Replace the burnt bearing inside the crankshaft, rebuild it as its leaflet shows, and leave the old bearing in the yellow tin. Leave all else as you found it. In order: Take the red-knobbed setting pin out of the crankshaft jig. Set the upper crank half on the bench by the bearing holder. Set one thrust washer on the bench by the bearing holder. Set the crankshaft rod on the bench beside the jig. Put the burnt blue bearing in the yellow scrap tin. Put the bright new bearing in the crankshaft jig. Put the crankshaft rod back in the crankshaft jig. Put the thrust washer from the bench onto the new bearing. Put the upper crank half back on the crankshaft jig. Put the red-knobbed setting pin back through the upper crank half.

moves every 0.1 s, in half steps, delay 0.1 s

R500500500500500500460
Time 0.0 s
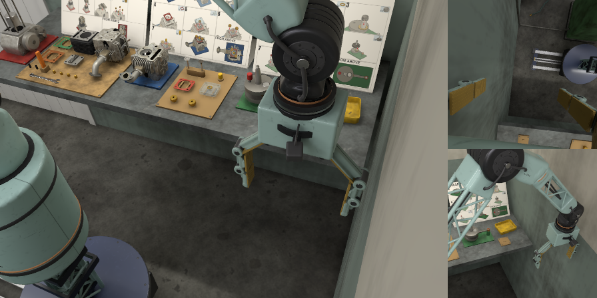C547 R521664364500600500408500540176e433504389

R498500514500500500460
R495500537500498500460
R491500568496494502460
R487500592494488503460
R486500608492480503460
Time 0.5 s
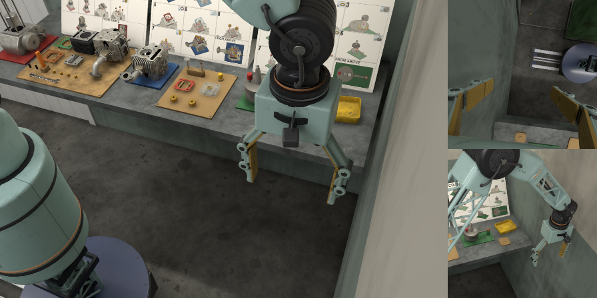C547 R519664373500600499407500538141e432503393

R485500612489474503460
R486502614487470505460
R485502615487468505460
R486502608486468503460
R485502607486466503469
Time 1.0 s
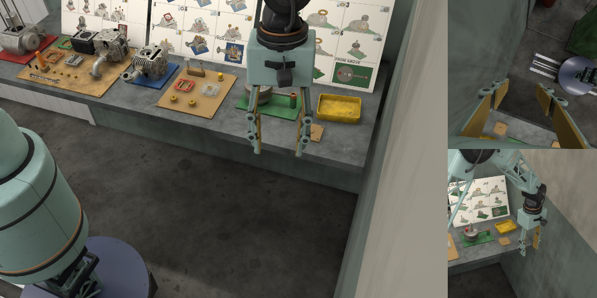C547 R516664402499599487401501514069e431500412

R486504602484466502500
R489506599486464500500
R487508598486464500500
R487508595486464498500
R487508595486466498500
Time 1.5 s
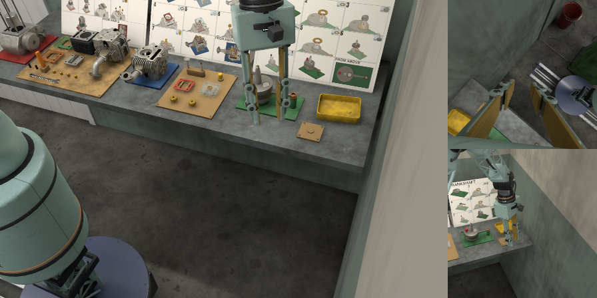C547 R512666428505596472402500482045e428500432

R487506592487466496500
R489510594486466495500
R489510594487464493500
R489512594487464493500
R489512594488464492500
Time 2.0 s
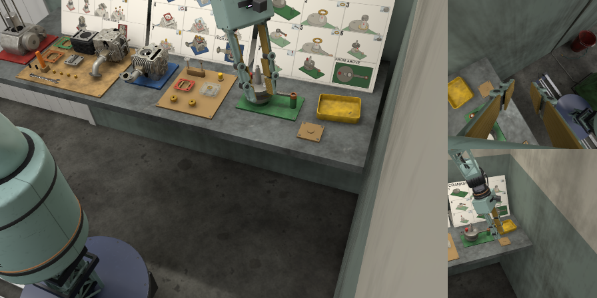C547 R509668452520591463412499452045e424501450

R490514595490464490500
R487516595488464489500
R487518598490466488500
R486522602490466488500
R488524604491464489500
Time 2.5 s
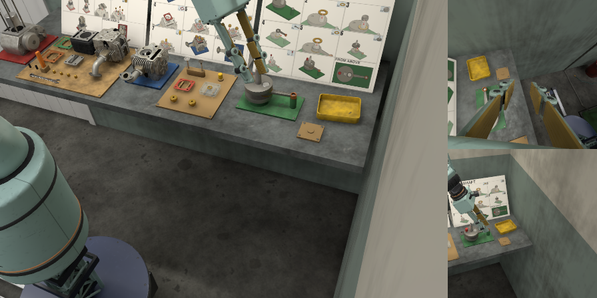C547 R506672480542582462433499426045e418505472

R488528606493464487500
R488534606495468487500
R486538608495470487500
R488542604495474490500
R487544598498480493500
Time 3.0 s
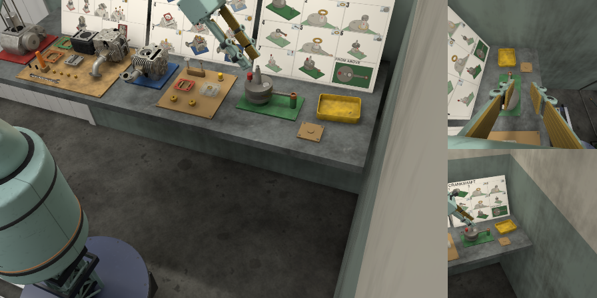C547 R503680504558575469454499411045e415511488

R491540577501488496500
R495534555503492497500
R498520531
R499508513
hold
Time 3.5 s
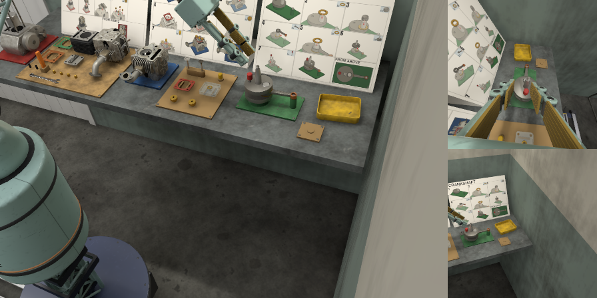C547 R501688520563573472460499408045e415521503

hold
hold
hold
R498512484500500500485
R496524472
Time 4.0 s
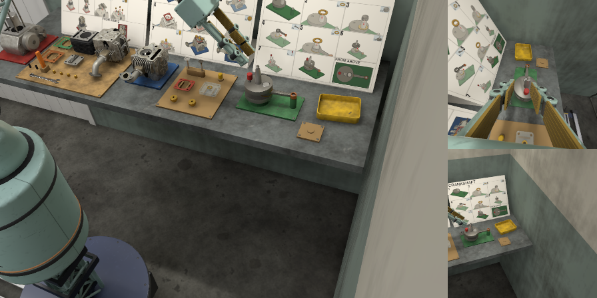C547 R501688520563573473461500408045e415520502

R498540473
R497548486
R498552496500500500500
R499546499
R500536500
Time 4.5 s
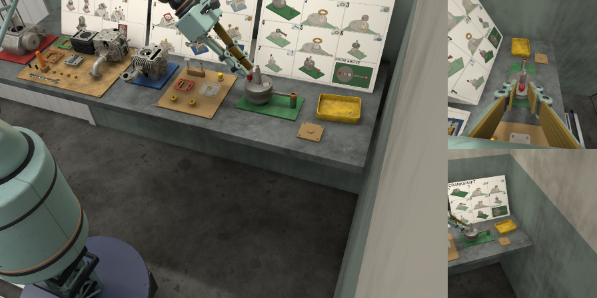C547 R500699515563573473461500408030e420526505

R500526500
R500512500
hold
hold
R500500500
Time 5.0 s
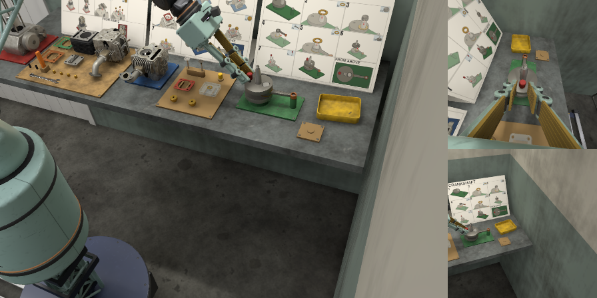C547 R500704515563573473461500408030e422530508

R500502500500500500471
R500500500
hold
hold
hold
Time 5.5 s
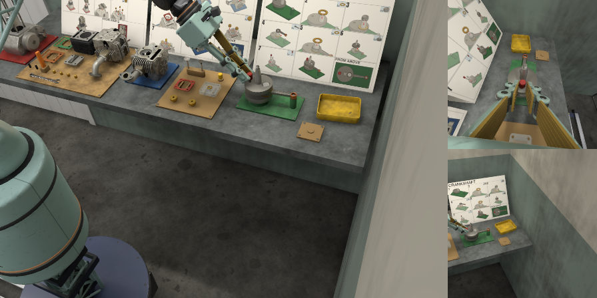C547 R500704515563573473461500408018e422530508

hold
R500498500
R500482500
R500462500
R500448500
R500448500
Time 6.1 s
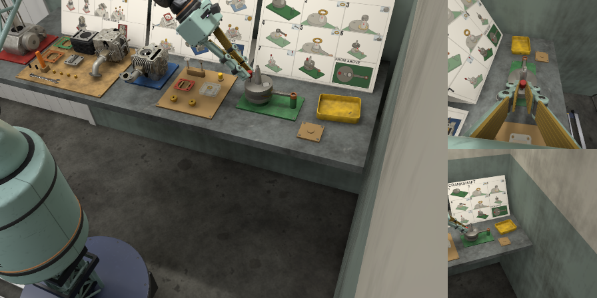C547 R500700515563573473461500408017e421528506

R500452500501500501500
R499456499503502503500
R498468493507504510500
R498480487513506518500
R497492480519510526500
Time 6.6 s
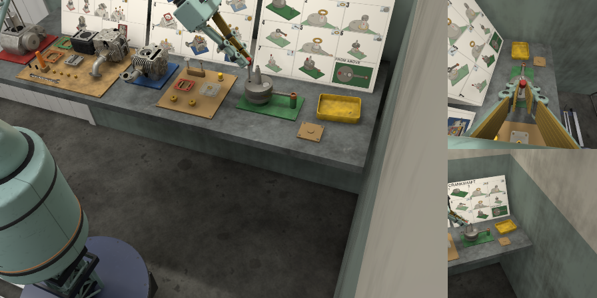C547 R500688514561575475460501408017e416518498

R495496479524510530500
R494498478524510530500
R495500479522510529500
R495502482521508528500
R497504486521508525500
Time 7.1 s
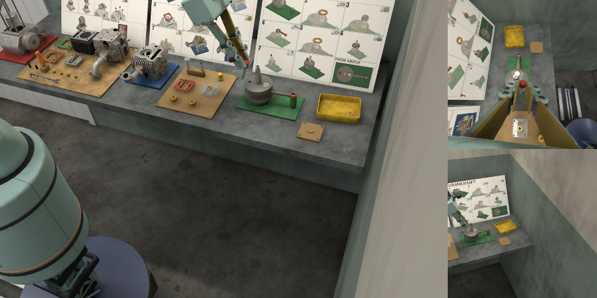C547 R498687509540590485451507413017e419510482

R495504485519508523500
R495506485518508522500
R495508485518506522500
R497508486518506522500
R497508483518508522500
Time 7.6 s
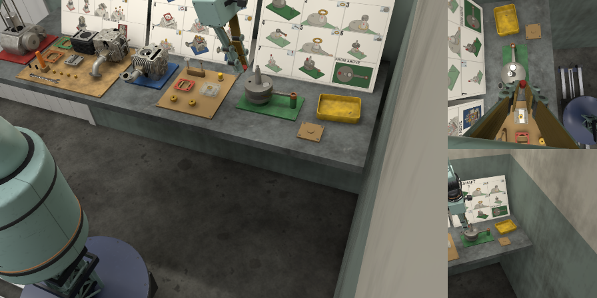C547 R497688506521598497444510418017e424508471

R494510483518508525500
R494514483519508526500
R495516482522508529500
R495518479526510530500
R494522478529512533500
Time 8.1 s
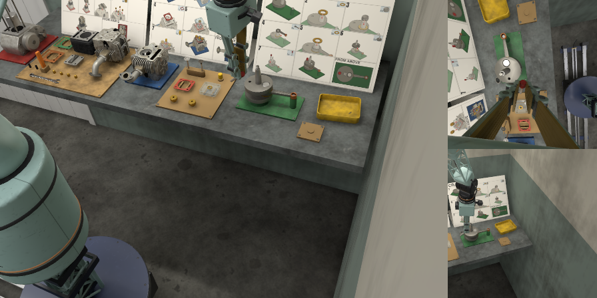C547 R496691501499599513435509424017e437512459

R495528479529512533500
R495532479528512535500
R494536478526510533500
R494542478528512532500
R494554478528512532500
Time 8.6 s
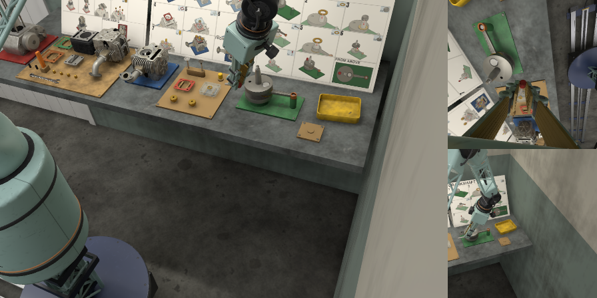C547 R495697496477592533427506432017e452521449

R495572479526512530500
R494590480523510528500
R494590486518508519500
R497576492510504510500
R498554496503502503500
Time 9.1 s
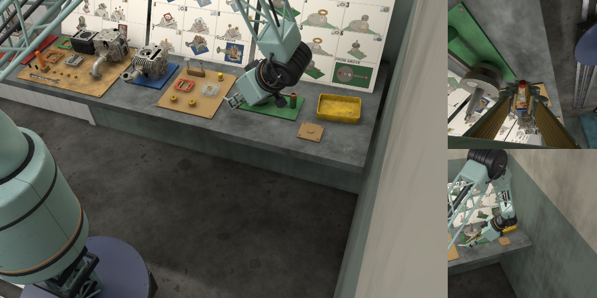C547 R493716492460575552421500439017e476546438

R499534499
R499514499
hold
hold
R500502500500500500515
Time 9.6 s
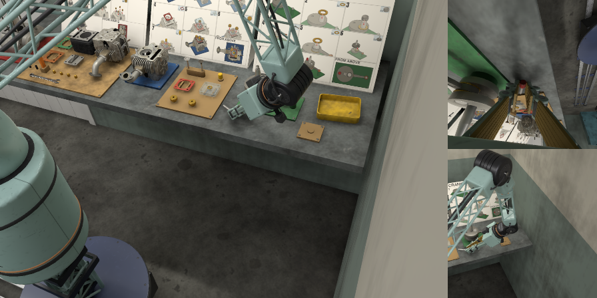C547 R493723491460574554420500440017e480553438

hold
hold
hold
hold
hold
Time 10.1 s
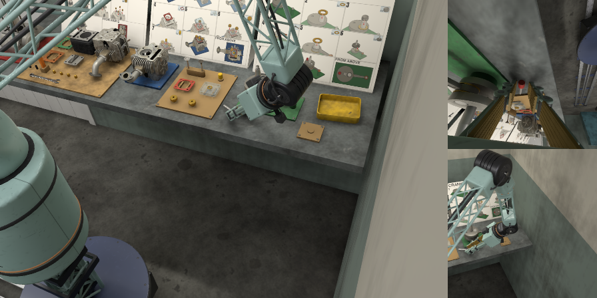C547 R493724491460574554420500440032e481553438

R500490500
R500470500
R501442501499500499500
R504416504496498496500
R507398510491492492500
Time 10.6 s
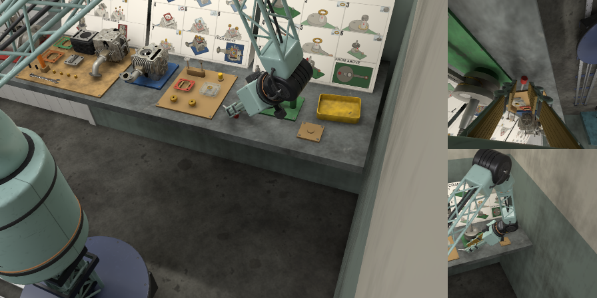C547 R493718491460574554420500440032e478548437

R513392518488486486500
R521400525482482481500
R525420529480478478500
R528440532478476474500
R528456532478476474500
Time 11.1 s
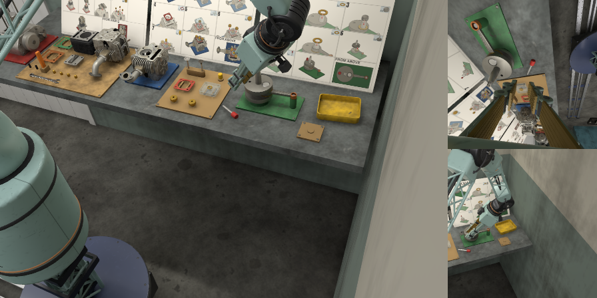C547 R497693496466585541427504432032e458526444

R526466530478478474500
R529476530477478472500
R529486530478478471500
R528490532478478471500
R526498530478478471500
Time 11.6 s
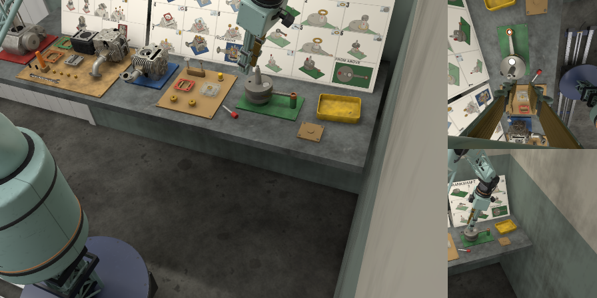C547 R504685503482597519444505418032e445518457

R526506530478478471500
R523516528479480475500
R519532521485486481500
R510546512491492486500
R503554503
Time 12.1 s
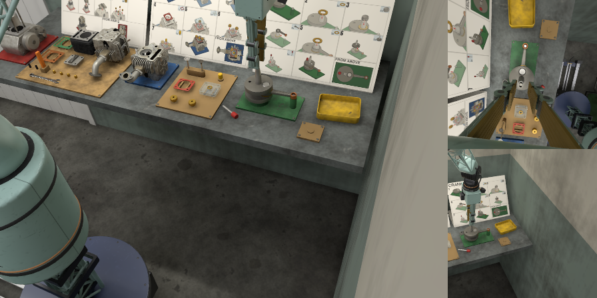C547 R511687510500600501459501409032e439518469

R500558500
R500560500
R500554500
R500542500
R500526500
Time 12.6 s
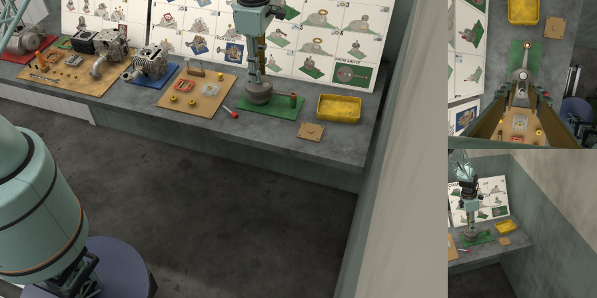C547 R511701510503600499460500408032e445525474

hold
hold
hold
hold
R499500499500500500468
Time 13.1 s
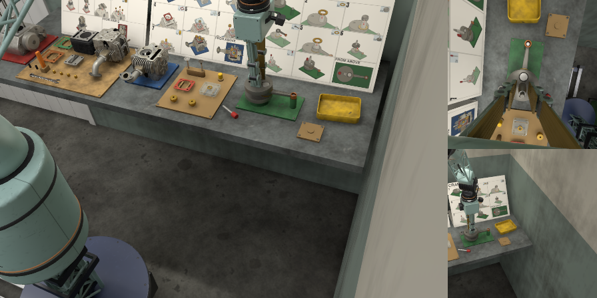C547 R511705510503600499460501408032e446527475

R499500499
hold
hold
hold
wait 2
R500494500500500503500
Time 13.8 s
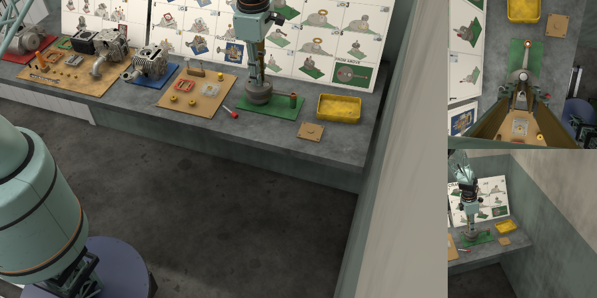C547 R511705510503600499460501408020e446527475

R503484500502500507500
R504464498
R507446496
R528440477
R555446456
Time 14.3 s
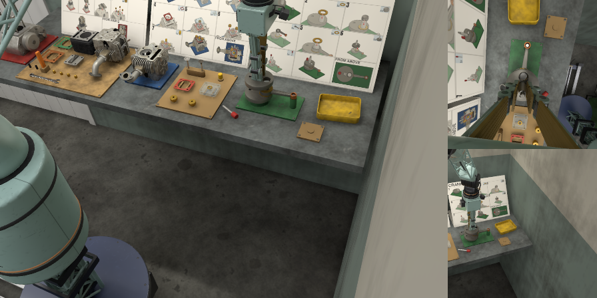C547 R512698510500600500461500408020e446525473

R580456438
R591468432
R595484428
R595498425
R595504425
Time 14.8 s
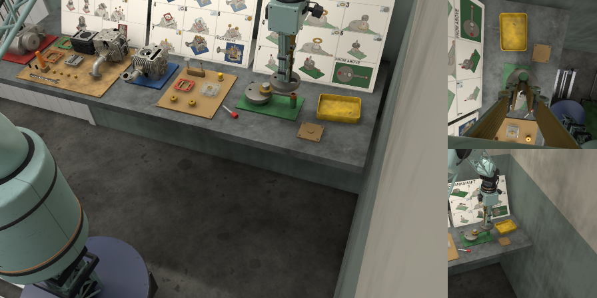C547 R533690493499600500460500408020e452526461

R594510426
R591520426
R590528428
R587538431
R583548435
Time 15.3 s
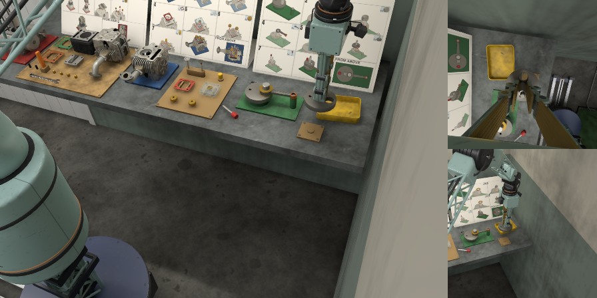C547 R557696475498600500461500408020e467538451

R575566444498500496500
R561580453
R540580469
R519568485
R506544497
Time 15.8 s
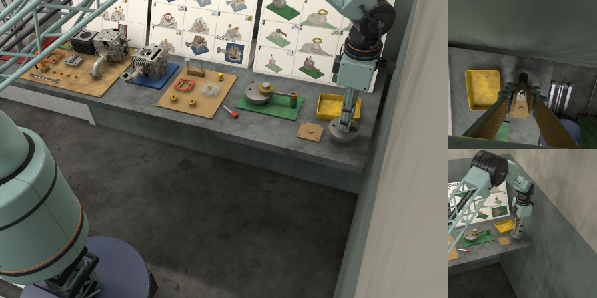C547 R572716462499600500460500408020e483559444

R501528501
R500508503
R499498501
hold
hold
R500494500
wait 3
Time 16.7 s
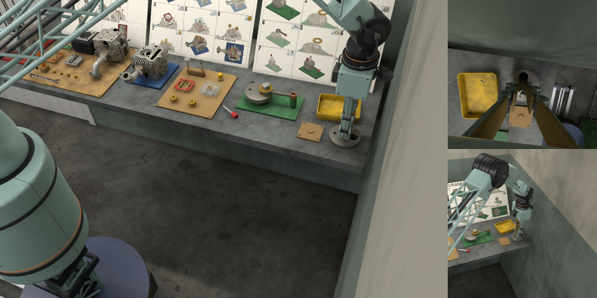C547 R573720462500600500461500408020e484561444

R500500500500500500536
hold
hold
hold
hold
hold
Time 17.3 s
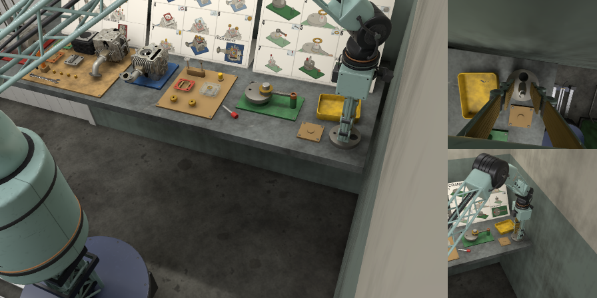C547 R573720462500600500461500408052e484561444

hold
hold
R499494501
R497474503
R488452510
R468434525
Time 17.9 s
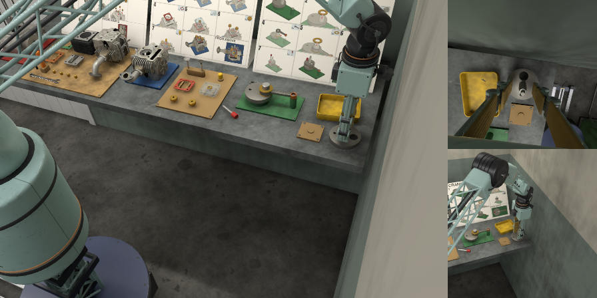C547 R572717463500600500461500408056e483559444

R449432543
R435438557
R426452565
R419468569
R417478570
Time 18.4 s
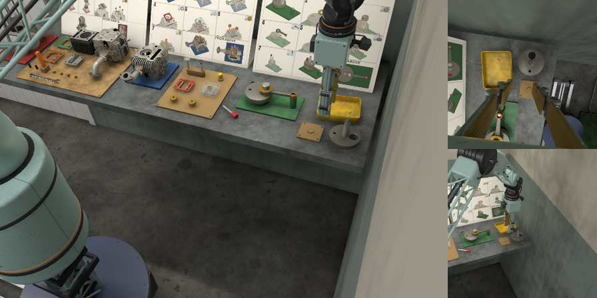C547 R557702475502600500460500408056e471543450

R414486571
R416492572
R413498572
R416504572
R414514571
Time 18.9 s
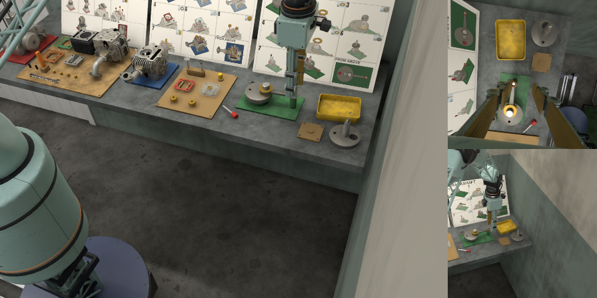C547 R535700494502600499460500408056e458532461

R424524566
R441536551
R461542532
R481538515
R496526504
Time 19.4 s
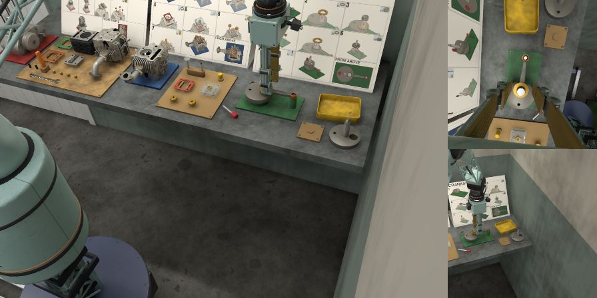C547 R520708507501600499460499408056e453533473

R500514500
hold
hold
hold
R503498500
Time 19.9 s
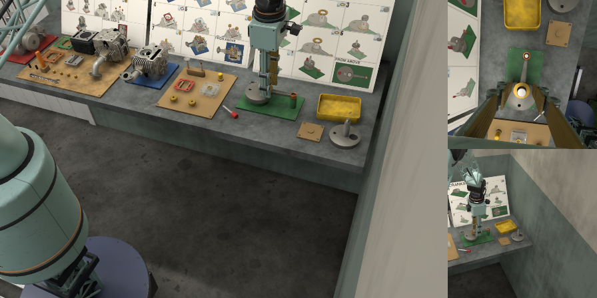C547 R520710507500600500460500408056e454534473

R503496500
hold
hold
hold
R500500500500500500478
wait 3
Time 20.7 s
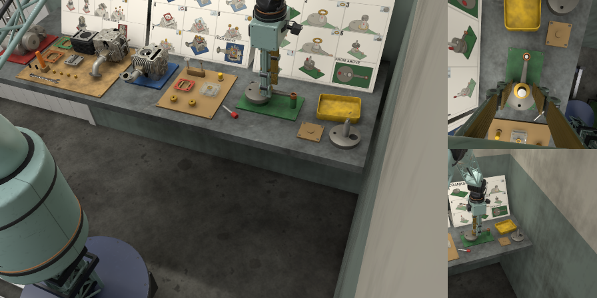C547 R520710507500600500460500408055e454534473

hold
hold
R500490500
R500472500
R501458496500502500500
